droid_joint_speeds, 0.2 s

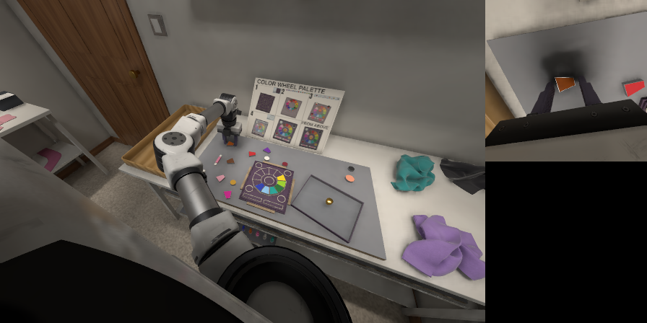R joints -67 94 103 63 81 81 -7, 767 380 795, 0 1 -100, 19 -98 -1, 47. Torso joints 572. Base. Camera 239 36 1361, 59 30 -75, 46 -89 0

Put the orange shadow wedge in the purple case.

[0.00, 0.00, 0.00, 0.00, 0.00, 0.00, 0.00, 0.75, 0.000, 0.000, 0.000, 0.00]
